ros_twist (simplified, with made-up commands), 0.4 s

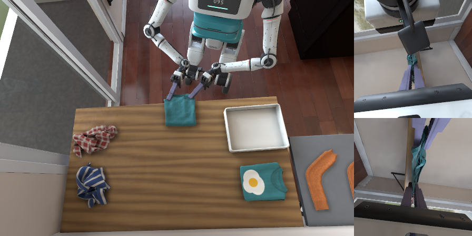R 554 -167 804, 100 -10 0, 0 0 100, 8. L 510 -40 805, 91 -42 0, 0 0 -100, 8. Base. Camera 971 86 1899, -27 -15 -95, -28 96 -7

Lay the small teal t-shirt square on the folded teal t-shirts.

right_twist: {linear: {x: 0.007, y: 0.001, z: 0.072}, angular: {x: -0.17, y: 0.50, z: 0.00}}
right_gripper: {position: 0.007}
left_twist: {linear: {x: 0.008, y: 0.004, z: 0.072}, angular: {x: -0.18, y: 0.49, z: 0.00}}
left_gripper: {position: 0.007}
cmd_vel: {linear: {x: 0.000, y: 0.000}, angular: {z: 0.000}}
